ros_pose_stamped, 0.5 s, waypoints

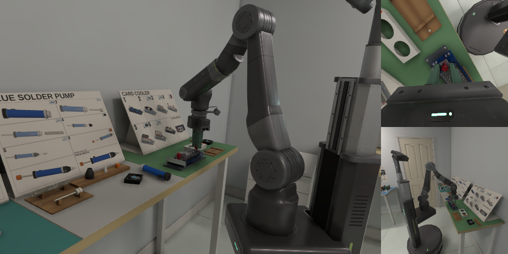R 262 -376 63, 0 0 -100, -45 89 1, 25. Base. Camera 382 706 360, -8 -98 -20, -100 6 8
pose: {position: {x: 0.2616, y: -0.3755, z: 0.0633}, orientation: {x: 0.232, y: -0.973, z: -0.002, w: 0.002}}
gripper: {position: 0.0248}
base: {forward: 0.0000, left: 0.0000, turn_left: 0.000}

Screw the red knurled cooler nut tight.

pose: {position: {x: 0.2616, y: -0.3753, z: 0.0636}, orientation: {x: 0.706, y: -0.708, z: -0.002, w: -0.001}}
base: {forward: 0.0000, left: -0.0001, turn_left: 0.000}
